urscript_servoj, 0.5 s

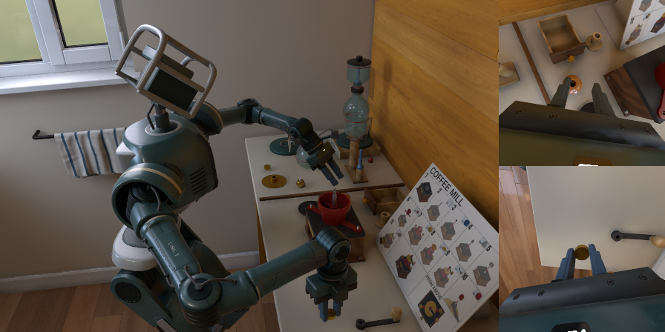R joints 71 52 -69 91 -102 96 -88, 497 -304 80, 0 -1 -100, 83 56 0, 26. L joints 53 67 -56 118 -120 60 29, 511 255 113, 59 -24 -77, -37 -93 1, 40. Torso joints 344. Base. Camera 485 -1078 933, -17 85 -50, 98 17 -6
servoj([1.2378, 0.9158, -1.1957, 1.5967, -1.7741, 1.6837, -1.5351]) # right
rq_move(195) # right
servoj([0.9296, 1.1622, -0.9733, 2.0556, -2.0907, 1.0541, 0.5000]) # left
rq_move(162) # left
set_torso([0.344])
set_base([0.000, 0.000, 0.0000])

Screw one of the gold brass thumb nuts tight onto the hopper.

servoj([1.3402, 0.6732, -1.2213, 1.5020, -1.7667, 1.7553, -1.7600]) # right
rq_move(215) # right
set_base([0.000, 0.000, -0.0001])
